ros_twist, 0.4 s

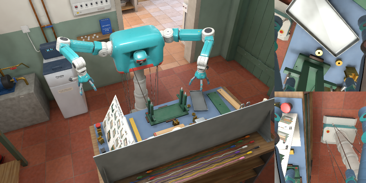R 327 -467 329, -1 1 -100, -77 64 1, 126, tips 0 -73 123, 72 0 123, 0 72 123, -72 0 123. L 443 377 199, 0 0 -100, 28 96 0, 126, tips 0 72 124, 72 0 123, 0 -72 123, -72 0 123. Base. Camera 1536 -339 1292, -73 14 -67, 27 96 -8

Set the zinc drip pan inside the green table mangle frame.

right_twist: {linear: {x: 0.000, y: 0.000, z: 0.000}, angular: {x: 0.00, y: 0.00, z: 0.00}}
right_gripper: {position: 0.126}
right_thumb: {thumb_x: 0.000, thumb_y: 0.000, thumb_z: 0.000}
right_index: {index_x: 0.000, index_y: 0.000, index_z: 0.000}
right_middle: {middle_x: 0.000, middle_y: 0.000, middle_z: 0.000}
right_ring: {ring_x: 0.000, ring_y: 0.000, ring_z: 0.000}
left_twist: {linear: {x: 0.016, y: 0.022, z: -0.198}, angular: {x: -0.01, y: -0.01, z: 0.02}}
left_gripper: {position: 0.126}
left_thumb: {thumb_x: 0.000, thumb_y: 0.000, thumb_z: 0.000}
left_index: {index_x: 0.000, index_y: 0.000, index_z: 0.000}
left_middle: {middle_x: 0.000, middle_y: 0.000, middle_z: 0.000}
left_ring: {ring_x: 0.000, ring_y: 0.000, ring_z: 0.000}
cmd_vel: {linear: {x: 0.000, y: 0.000}, angular: {z: 0.000}}
